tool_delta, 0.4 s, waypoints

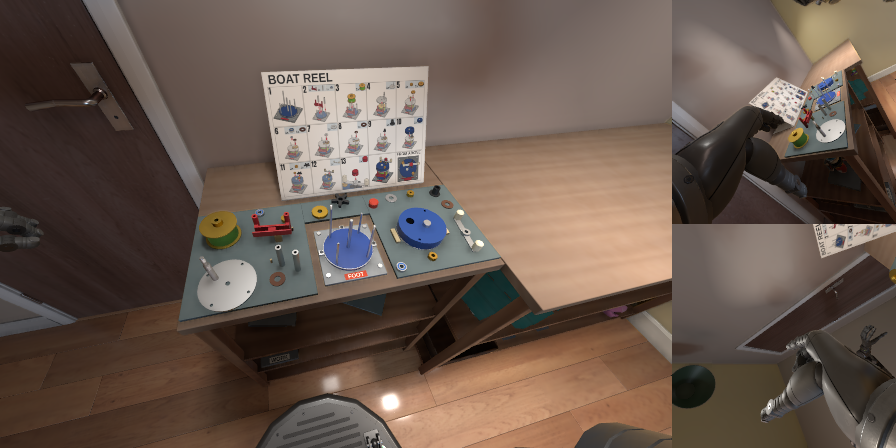R 264 -71 237, -45 -89 5, -70 39 60, 72, tips 15 -12 123, 15 106 124, 6 43 74, -10 40 66, -21 39 60. L -406 274 147, 39 87 31, -68 50 -53, 96, tips 15 12 123, 21 -106 124, 4 -106 125, -13 -107 122, -28 -104 102. Base. Head -13 40. Camera 461, 3 75 66, 100 -4 0

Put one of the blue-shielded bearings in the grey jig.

R602543479502577526499t500500500i500500500m500500500r500500500l500500500 L500500500 B500500500 E499500
